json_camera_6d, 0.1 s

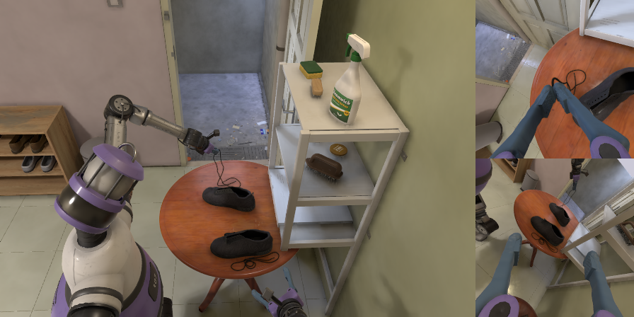R 102 375 1033, -29 -25 93, 82 -56 10, 100. L -110 -37 1665, 41 25 88, 69 55 -47, 0. Camera 1322, 2 -75 -66
{"right": {"position": [0.102, 0.375, 1.033], "rotation": [-0.492, -0.791, -0.363, 0.822, -0.559, 0.105], "gripper": 0.100}, "left": {"position": [-0.110, -0.037, 1.665], "rotation": [0.601, -0.797, -0.051, 0.689, 0.549, -0.473], "gripper": 0.000}}

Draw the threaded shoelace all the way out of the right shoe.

{"right": {"position": [0.102, 0.376, 1.033], "rotation": [-0.492, -0.791, -0.363, 0.822, -0.559, 0.104], "gripper": 0.100}, "left": {"position": [-0.145, -0.015, 1.683], "rotation": [0.700, -0.713, -0.049, 0.621, 0.641, -0.450], "gripper": 0.000}}
